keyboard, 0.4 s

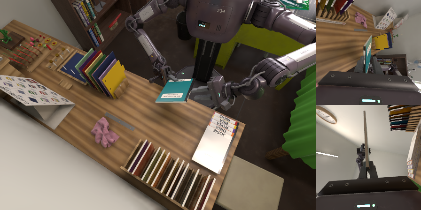R 34 782 511, 45 -53 -72, 18 84 -50, 7. L 110 646 356, -80 56 24, -35 -75 57, 24. Base. Camera 950, -7 90 43, 100 8 0

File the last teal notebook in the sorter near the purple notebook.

R> x7 L> a16 f23 s4 i5 e4 j8
